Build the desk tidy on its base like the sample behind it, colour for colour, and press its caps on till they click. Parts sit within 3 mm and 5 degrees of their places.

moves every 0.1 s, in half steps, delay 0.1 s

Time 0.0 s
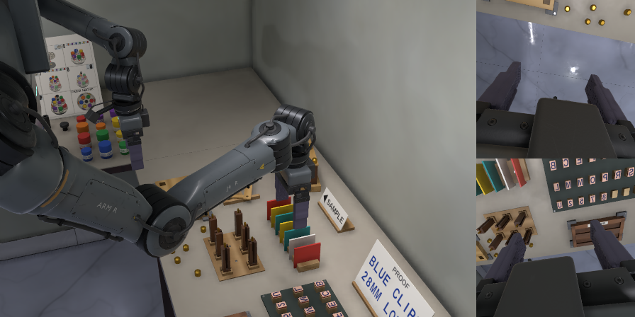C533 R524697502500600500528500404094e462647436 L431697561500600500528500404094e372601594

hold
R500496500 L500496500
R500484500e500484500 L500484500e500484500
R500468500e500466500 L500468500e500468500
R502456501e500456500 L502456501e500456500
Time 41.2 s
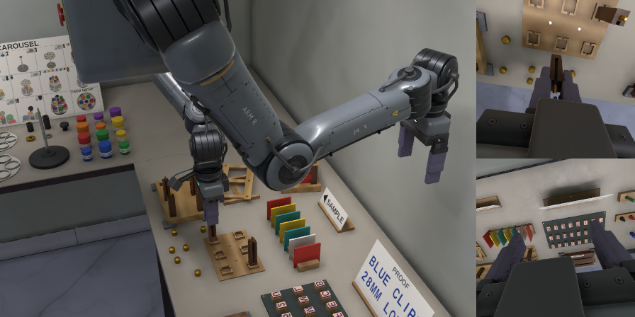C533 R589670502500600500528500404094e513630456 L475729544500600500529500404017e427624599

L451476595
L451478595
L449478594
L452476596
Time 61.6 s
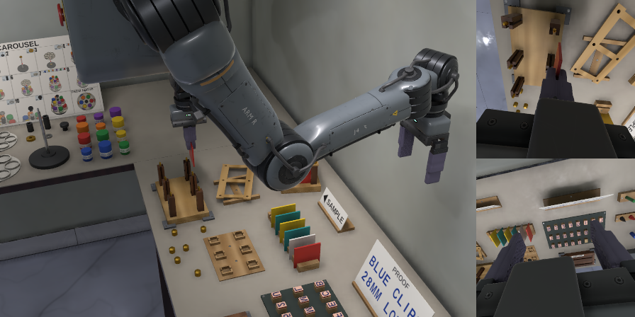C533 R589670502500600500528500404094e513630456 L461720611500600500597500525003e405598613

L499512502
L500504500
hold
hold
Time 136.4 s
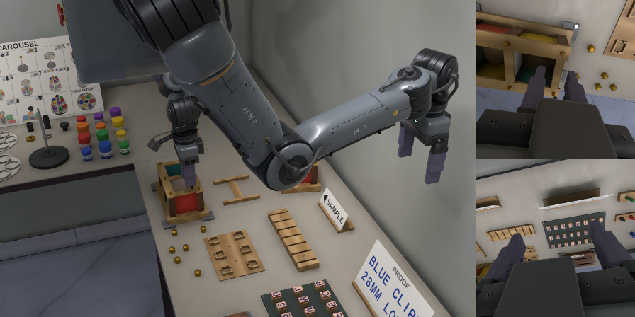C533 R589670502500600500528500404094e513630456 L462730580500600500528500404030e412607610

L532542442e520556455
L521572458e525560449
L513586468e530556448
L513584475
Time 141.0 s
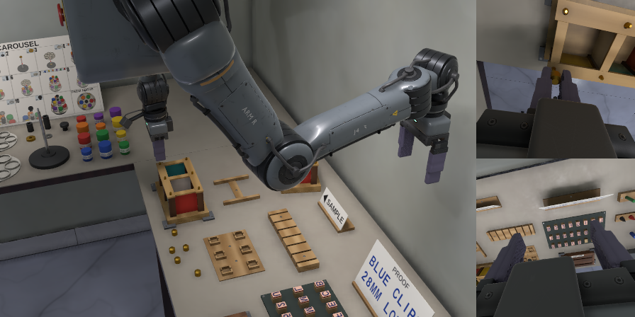C533 R589670502500600500528500404094e513630456 L437732615500600500529500404015e409591619

hold
hold
hold
hold
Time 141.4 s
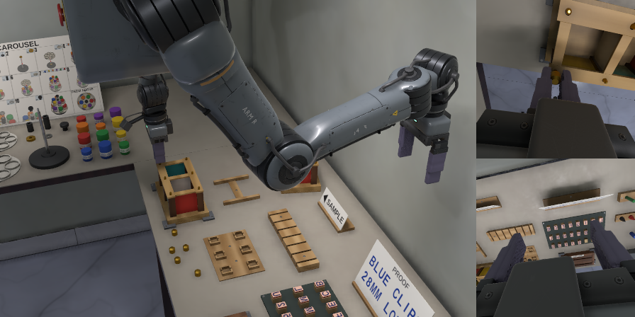C533 R589670502500600500528500404094e513630456 L437734616500600500529500404015e409593618

L499502502
L499506502
L498508499
L498508499
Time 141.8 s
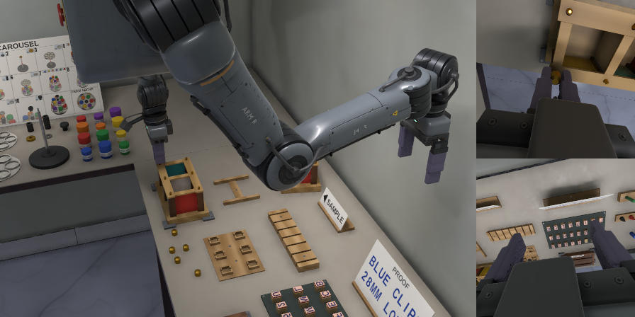C533 R589670502500600500528500404094e513630456 L437734616500600500529500404015e409594618

L499508502
L500506500500500500510
L501504498500500500509
L500502500
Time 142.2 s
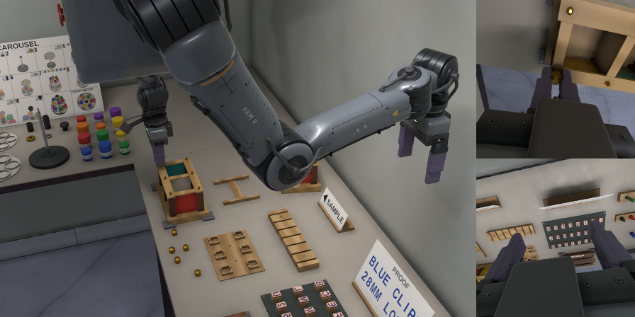C533 R589670502500600500528500404094e513630456 L437736616500600500529500404015e409595617

hold
hold
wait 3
L500486500
L500472500500500500476
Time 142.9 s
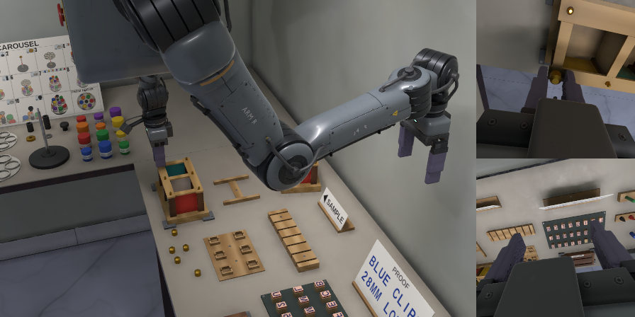C533 R589670502500600500528500404094e513630456 L437736616500600500529500404024e409596617

L502478501
hold
hold
L500500500
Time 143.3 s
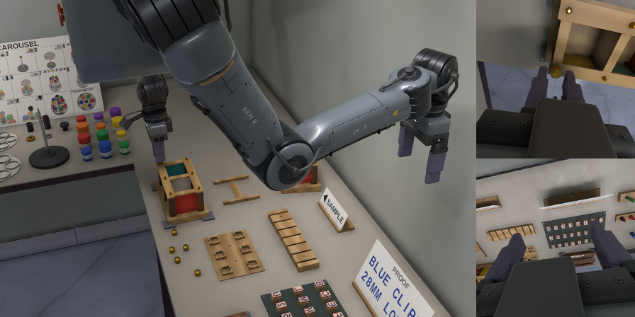C533 R589670502500600500528500404094e513630456 L437732616500600500529500404023e409592619

hold
hold
L498506499
L498514496
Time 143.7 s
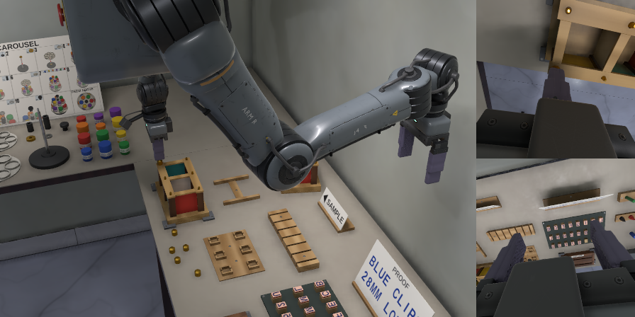C533 R589670502500600500528500404094e513630456 L437732616500600500528500404000e409592618

L499518494
L497516493
L496518492
hold
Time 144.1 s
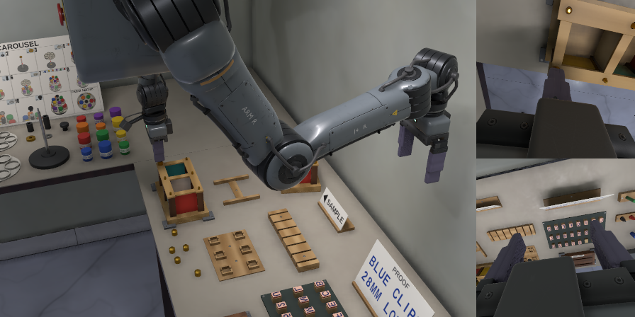C533 R589670503500600500528500404094e513630456 L437733616500600500528500404000e409593618

hold
L498496489
L501476481499500502530
L511466464500500500500
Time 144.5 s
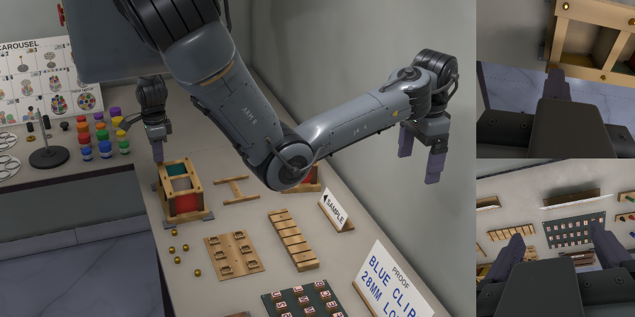C533 R589671502500600500528500404094e513630456 L437732614500600500528500404000e409593618

L521470441
L526490413
L530504404
L531508399e496544475
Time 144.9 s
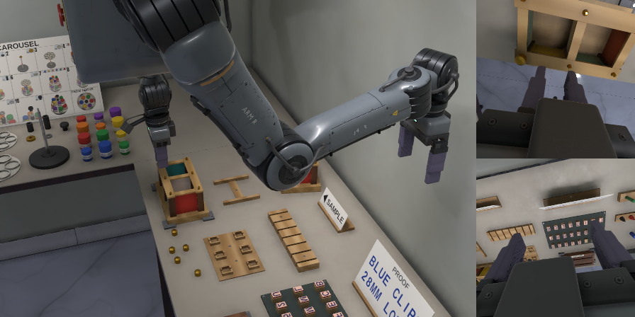C533 R589670502500600500528500404094e513630456 L442728599500600500528500404030e408591619

L531510399
L533510400
L533512400
L531524406
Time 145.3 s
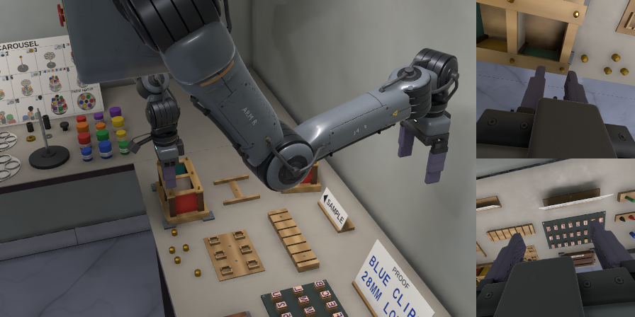C533 R589670502500600500528500404094e513630456 L450731575500600500528500404030e407605609

L526540413
L526554417
L525562422
L523568428
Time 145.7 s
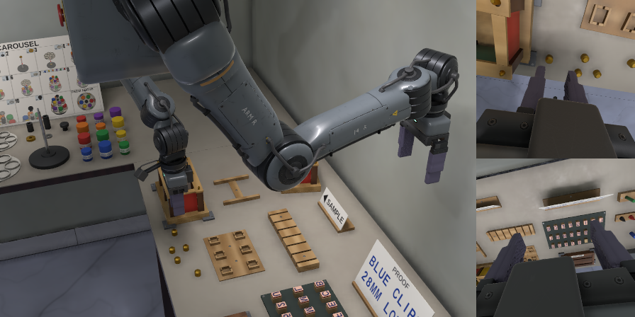C533 R589670502500600500528500404094e513630456 L455740558500600500528500404030e408616599

L520568435
L515556456
L507540480e524522473
L500520497
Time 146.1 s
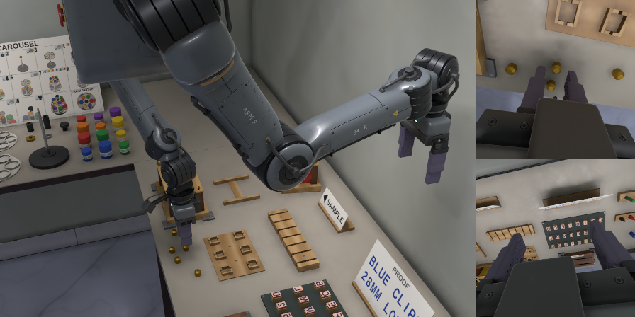C533 R589670502500600500528500404094e513630456 L459753546500600500528500404030e414628585

hold
hold
L500500500
L500502500
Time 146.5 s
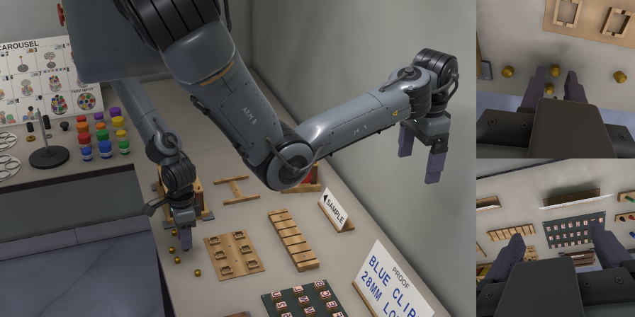C533 R589670502500600500528500404094e513630456 L459755546500600500528500404030e416630584

L500514500
L500526500
L501524498
L500514500
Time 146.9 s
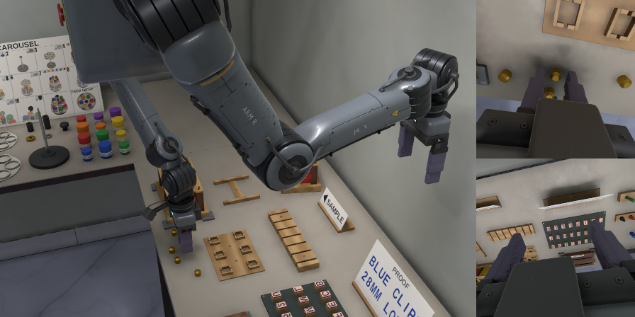C533 R589670502500600500528500404094e513630456 L459758546500600500528500404030e418631582

hold
hold
L501500498500500500470
hold
hold
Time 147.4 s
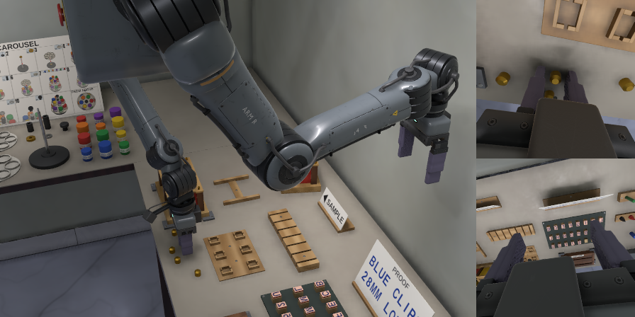C533 R589670502500600500528500404094e513630456 L459760546500600500528500404030e418632581

hold
hold
hold
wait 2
L501480506
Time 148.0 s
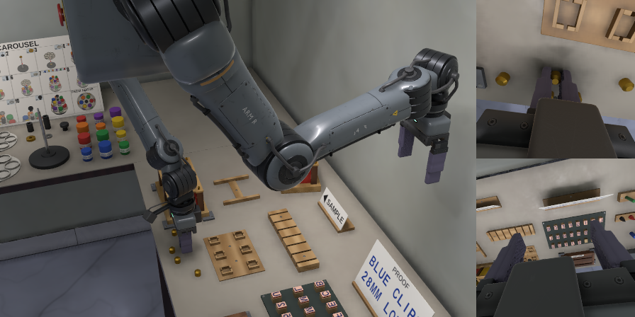C533 R589670502500600500528500404094e513630456 L459760546500600500528500404015e418632581

L499456514
L497438542
L497430565
L498426580
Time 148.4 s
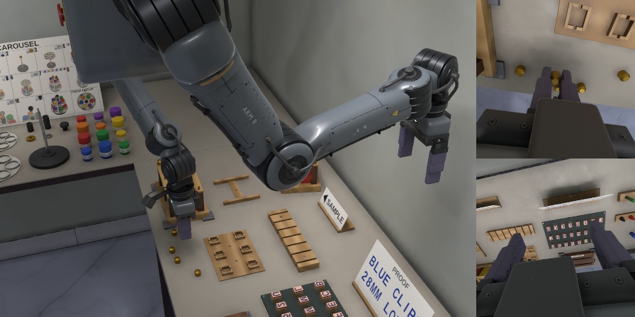C533 R589670502500600500528500404094e513630456 L459747554500600500528500404015e412624591

L498428585e483438574
L497438589
L498450595
L498468602
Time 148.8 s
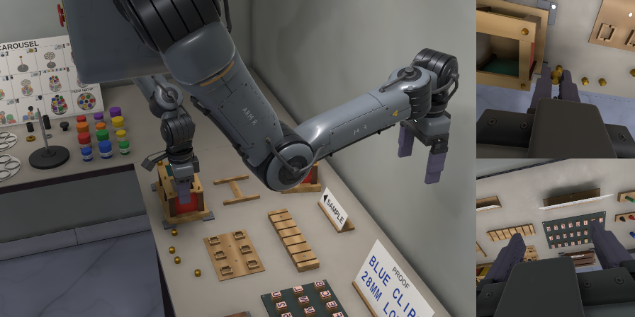C533 R589670502500600500528500404094e513630456 L458735571500600500528500404015e410614603

L497482609
L499488610
L497490609
L497490609
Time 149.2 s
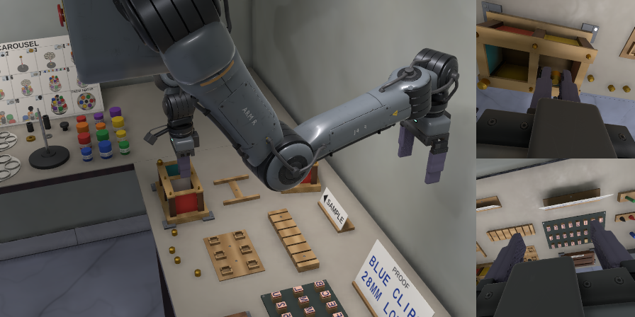C533 R589670502500600500528500404094e513630456 L457730594500600500528500404015e410603612

L497492609
L497500599
L497510582
L500520547
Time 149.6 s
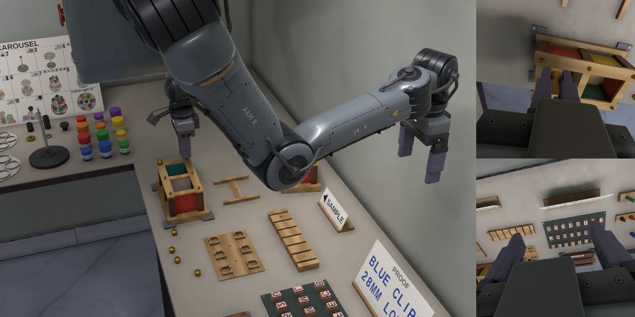C533 R589670502500600500528500404094e513630456 L456730617500600500528500404015e413598617

L501524518
L500516500
hold
L499500502
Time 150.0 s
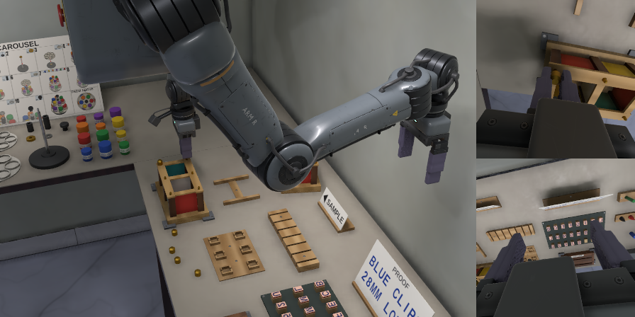C533 R589670502500600500528500404094e513630456 L457733621500600500528500404015e415601616

hold
hold
L498502499
L498506499
L500508500
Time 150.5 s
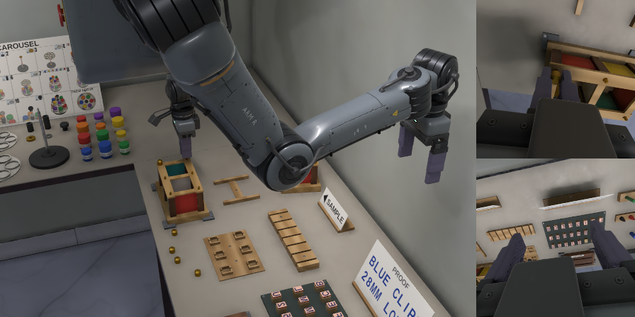C533 R589670502500600500528500404094e513630456 L456734621500600500528500404015e415601616

L502508501
L500508500
L500508500500500500510
L500506500500500500509
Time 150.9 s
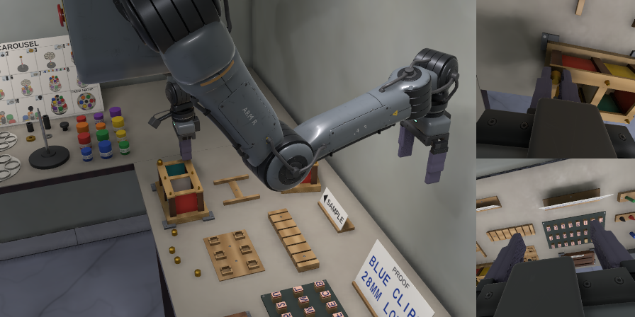C533 R589670502500600500528500404094e513630456 L456735621500600500528500404015e415603615

hold
hold
hold
hold
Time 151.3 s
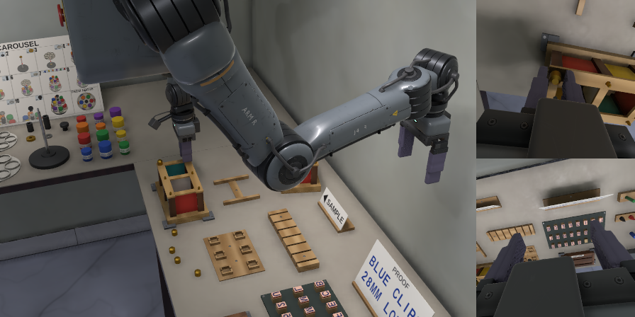C533 R589670502500600500528500404094e513630456 L456736621500600500528500404024e415603615

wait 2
L500484500
L500472500500500500476
L500478503
hold
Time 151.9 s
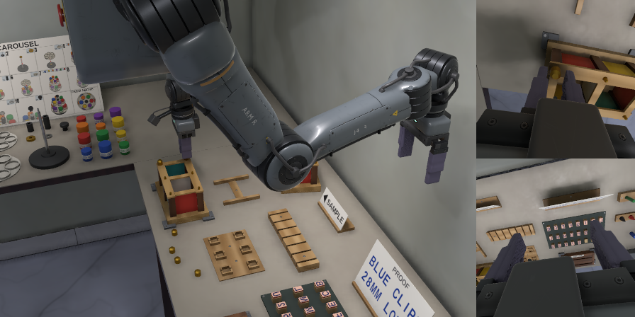C533 R589670502500600500528500404094e513630456 L456732621500600500528500404024e415600616

hold
hold
hold
hold
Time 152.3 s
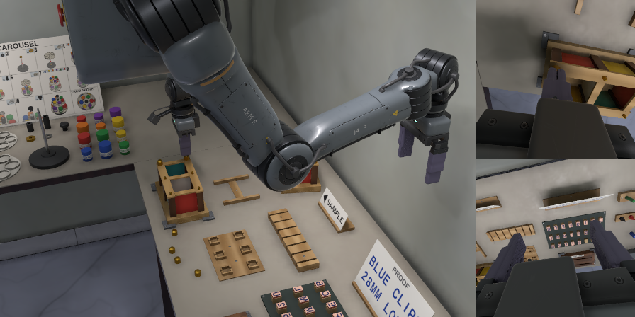C533 R589670502500600500528500404094e513630456 L456732621500600500528500404000e414600617

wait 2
L501506498
L500514497
L498516496
L495518494
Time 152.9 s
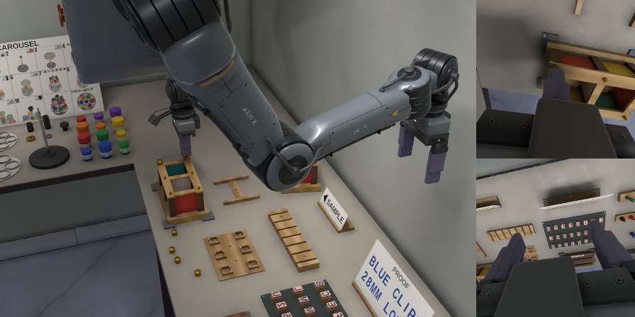C533 R589670502500600500528500404094e513630456 L457733621500600500528500404000e415601616

hold
L496518492
L496518492
hold
L496514492
L495496489
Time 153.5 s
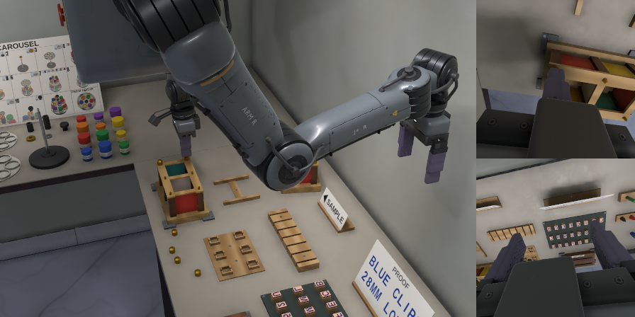C533 R589670503500600500528500404094e513630456 L457733621500600500528500404000e415601616

L495476484500500500530
L495464459e491464516
L495470432e490472510
L492490405
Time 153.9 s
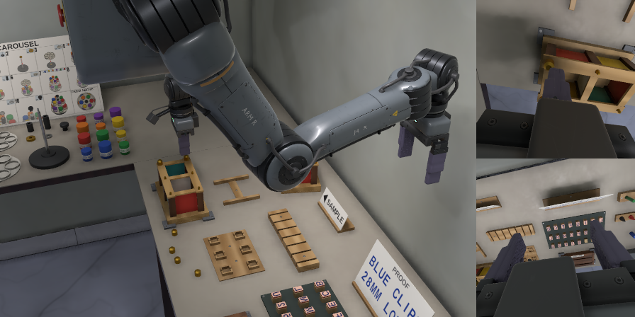C533 R589670503500600500528500404094e513630456 L456728615500600501528501404000e413596618

L489506393
L490510391
L490510391
L492510393
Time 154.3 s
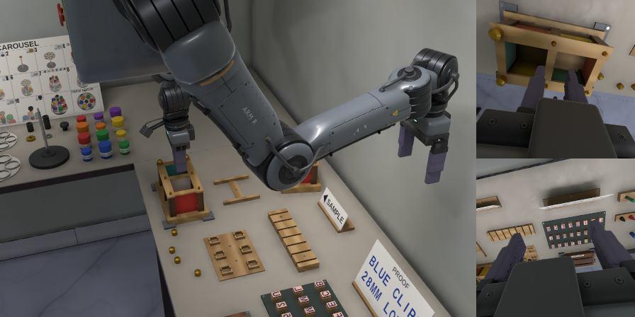C533 R589670502500600500528500404094e513630456 L454729594500600500528500404030e410599615

L492512393
L491524397
L490538401
L491552410
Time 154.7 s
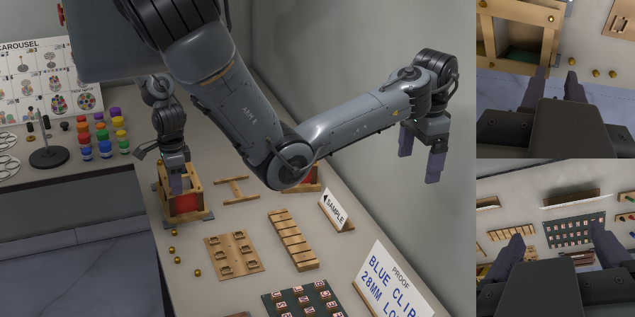C533 R589670502500600500528500404094e513630456 L452732571500600500528500404030e406608606

L492564415
L494570419
L494568424
L495556449e524540453
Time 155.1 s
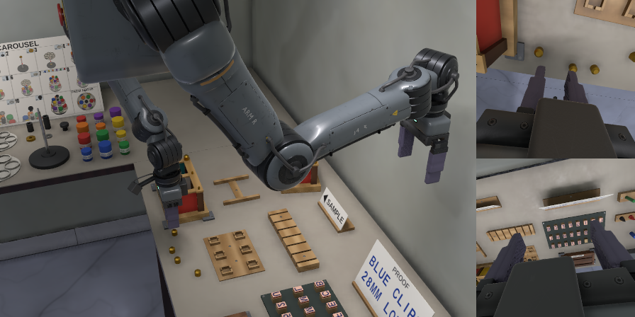C533 R589670502500600500528500404094e513630456 L451746552500600500528500404030e407622591

L498540476
L501520496
L500506497
hold
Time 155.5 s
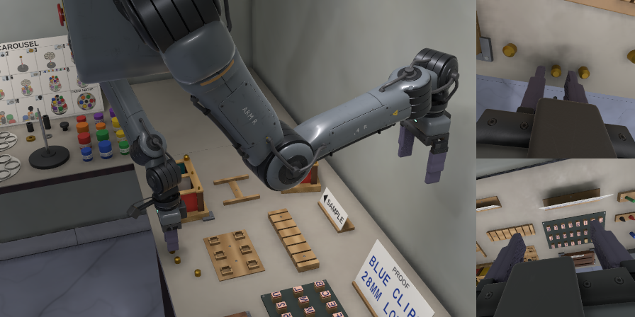C533 R589670502500600500528500404094e513630456 L450755544500600500528500404030e411628583

hold
L500514500
L500526500
L500524500
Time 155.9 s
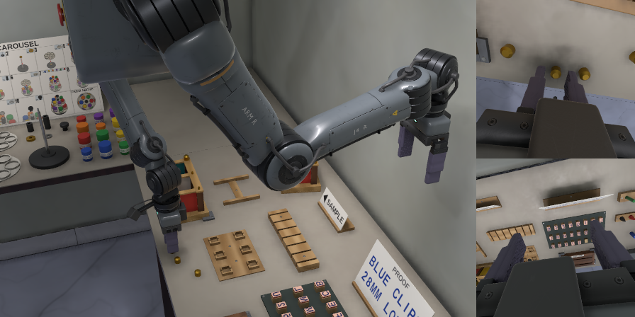C533 R589670502500600500528500404094e513630456 L450758544500600500528500404030e413629582

L500514500
hold
hold
L500500500500500500470
hold
